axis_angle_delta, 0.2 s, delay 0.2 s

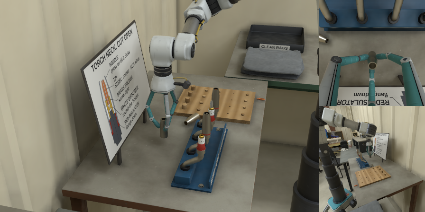R 533 -184 94, 0 0 -100, 86 51 0, 22, tips 0 -16 199, 15 10 199, -15 9 199. Base. Camera 831 1052 869, -20 -86 -48, -97 24 -2

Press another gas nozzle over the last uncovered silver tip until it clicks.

position: -2.6 1.8 3.2; rotation: 0.01 0.02 1.00 5.8; gripper: 0.7; thumb: 0.0 1.5 -0.5; index: -2.1 -1.3 -0.8; middle: 2.0 -1.1 -0.8
base: 0.0 0.0 0.0
